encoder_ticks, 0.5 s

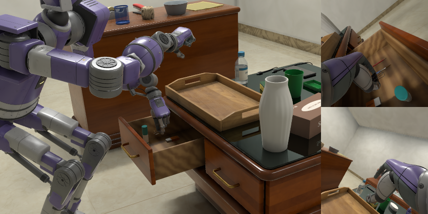R joints 120 6 -85 94 -140 18 -135, 507 296 463, 8 69 -72, 28 68 68, 35, tips 15 12 124, 15 81 126, 7 43 74, -10 40 66. L joints 12 30 16 109 61 -61 -55, 359 317 89, -3 4 -100, -74 67 5, 13, tips 15 -27 124, 15 -67 125, 6 -45 63, -10 -43 56. Torso joints 144. Camera 995 -1164 880, -36 85 -39, 93 35 -8
3409,2121,1081,3123,453,2249,516,35,15,12,124,15,81,126,7,43,74,-10,40,66,2186,2390,2235,3292,2745,1352,1424,13,15,-27,124,15,-67,125,6,-45,63,-10,-43,56,144

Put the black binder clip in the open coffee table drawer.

3409,2121,1081,3123,453,2249,516,36,15,12,124,15,81,125,7,43,74,-10,40,66,2238,2363,2175,3148,2752,1427,1330,0,16,-43,119,18,-52,121,6,-44,63,-10,-43,55,144
